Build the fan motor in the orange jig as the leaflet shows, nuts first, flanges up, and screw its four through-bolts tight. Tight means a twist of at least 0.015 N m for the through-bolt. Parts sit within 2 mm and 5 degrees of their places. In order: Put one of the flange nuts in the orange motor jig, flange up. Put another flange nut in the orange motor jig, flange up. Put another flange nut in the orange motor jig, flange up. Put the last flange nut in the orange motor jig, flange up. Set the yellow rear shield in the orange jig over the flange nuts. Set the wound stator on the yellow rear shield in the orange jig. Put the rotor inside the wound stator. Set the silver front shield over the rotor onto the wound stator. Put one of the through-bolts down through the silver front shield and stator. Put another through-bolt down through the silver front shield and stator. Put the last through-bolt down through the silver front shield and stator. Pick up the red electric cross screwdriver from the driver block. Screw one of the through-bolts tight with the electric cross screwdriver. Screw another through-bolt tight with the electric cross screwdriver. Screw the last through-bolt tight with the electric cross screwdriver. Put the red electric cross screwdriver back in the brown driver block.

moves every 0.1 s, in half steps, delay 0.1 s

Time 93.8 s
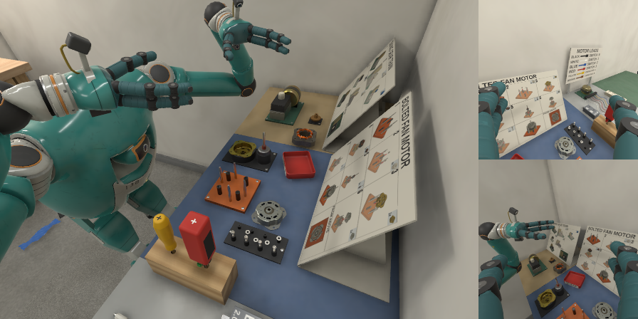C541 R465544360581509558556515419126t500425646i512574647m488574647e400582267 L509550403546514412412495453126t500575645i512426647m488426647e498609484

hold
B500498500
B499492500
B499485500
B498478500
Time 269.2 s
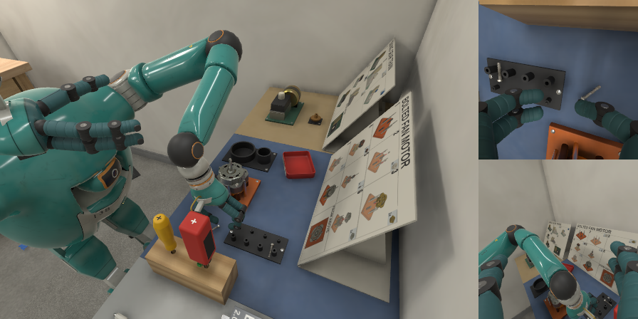C541 R451544334581509558556515419126t500425646i512574647m488574647e387582242 L484636344525596492408527528033t500527629i512477631m488477631e487555417

L495504504501434510500t500492500i500503499
L495504504498434511500t500494500i500503500
L497506505498434511500
L496506507496434510500t500497500m500501500e499500494
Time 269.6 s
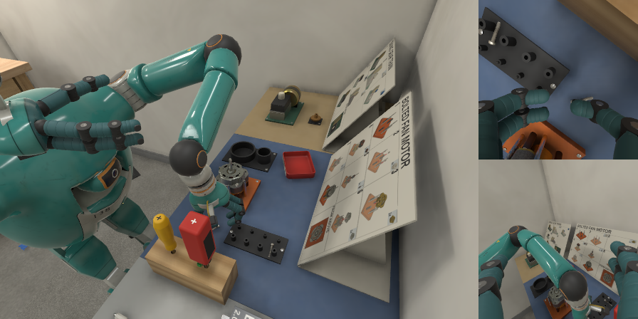C541 R451544334581509558556515419126t500425646i512574647m488574647e387582242 L483637346518598504405518474021t500521629i512483631m488483630e487557412

L496506507495432508500t500498499i500502499m500503499
L494504506495432508500t500498500i500501500m500501500
L496506507495432508500t500498499i500503499m500502500
L496506507491434506500t500499501i500499501m500499501
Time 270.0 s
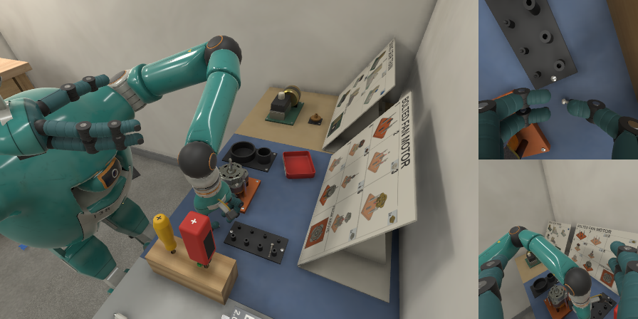C541 R451544334581509558556515419126t500425646i512574647m488574647e387582242 L481638347507599507429511430017t500518629i512484630m488484630e488557413

L496506507491432506500i500499500
L495504508492434505500e502496520
L495506508492438502500e500492519
L494512506493452500500e500496514
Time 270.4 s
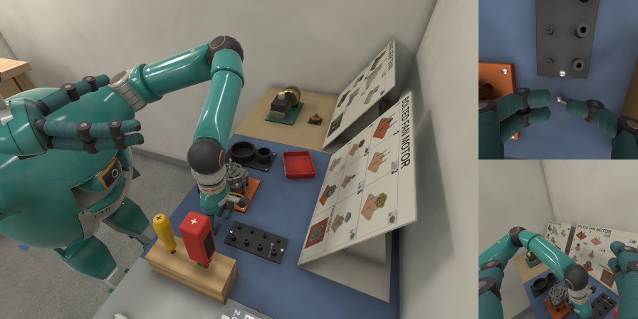C541 R451544334581509558556515419126t500425646i512574647m488574647e387582242 L481640349501600504465504406017t500518630i512484631m488484631e488557417

L496516502494470501500e502502508
L499512502
hold
L500500500500500500500
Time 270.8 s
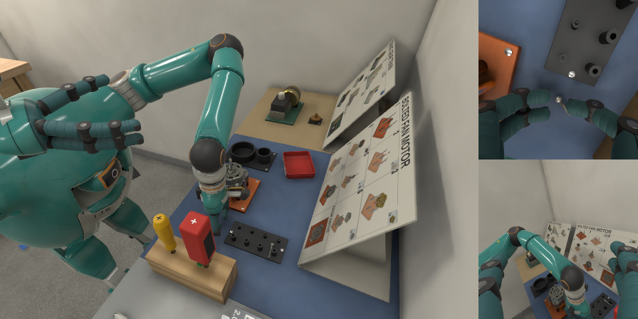C541 R451544334581509558556515419126t500425646i512574647m488574647e387582242 L480642349500600500489500401017t500518630i512484630m488484631e489557419

L500500500
L500502500
L498512499500498500500
L498522499
L499524497
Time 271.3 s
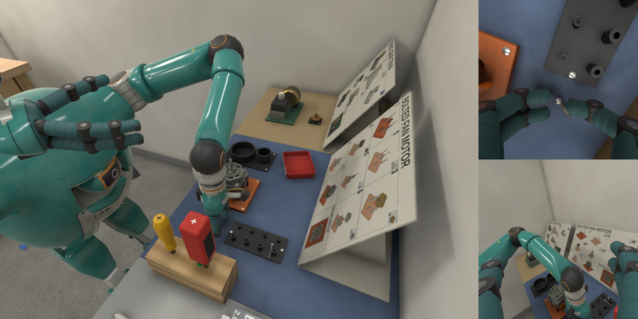C541 R451544334581509558556515419126t500425646i512574647m488574647e387582242 L479644349500600500490500400017t500518630i512484630m488484631e489558418

L500520500
L500510500
hold
hold
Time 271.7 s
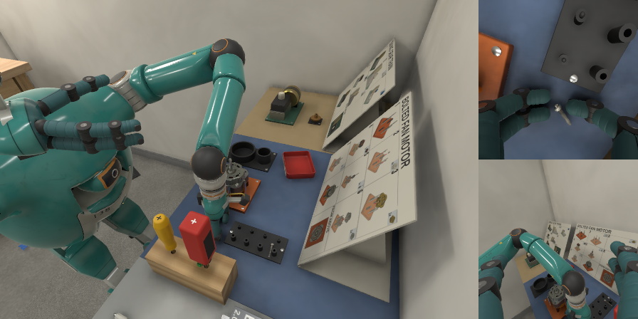C541 R451544334581509558556515419126t500425646i512574647m488574647e387582242 L480647349500600500490500400017t500517630i512484630m488484631e489560417

Lt500495500i500505500m500505500
hold
Lt500495500i500505500m500505500
Lt500496500i500505500m500505500
Lt500497500i500505500m500505500
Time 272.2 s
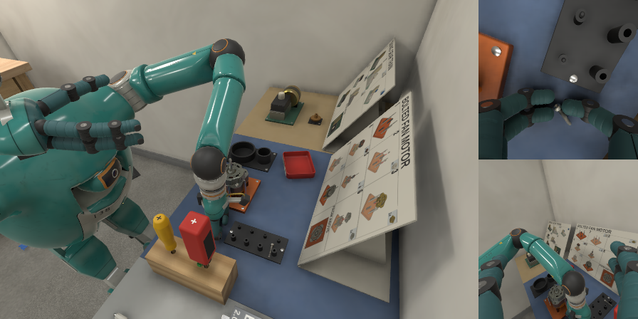C541 R451544334581509558556515419126t500425646i512574647m488574647e387582242 L480647349500600500490500400006t500512630i512489630m488489631e489560417

Lt500497500i500505500m500505500
Lt500501500i500505500m500501500
Lt500500499i500500499m500501499
Lt500498498i500500499m500502498
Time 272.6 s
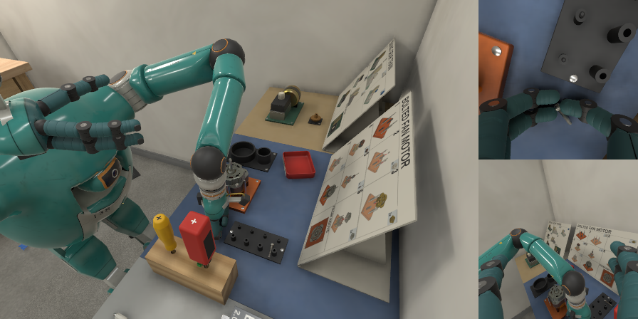C541 R451544334581509558556515419126t500425646i512574647m488574647e387582242 L479647349500600500490500400002t500511630i512494630m488492631e489560417

Li500500499
Lt500497499m500503499
hold
hold
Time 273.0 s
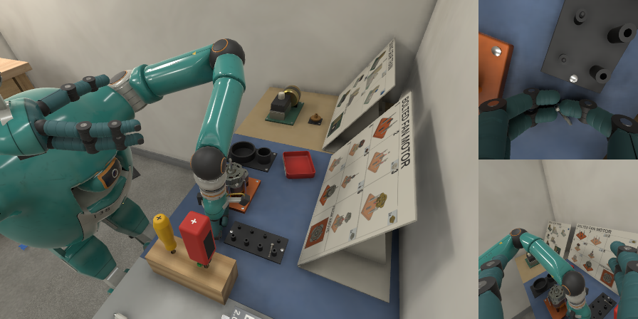C541 R451544334581509558556515419126t500425646i512574647m488574647e387582242 L480647349500600500490500400000t500510629i512494630m488492631e489560417

L500494500
L500486500i500501499
L500480500i500501500m500504498
L500482500
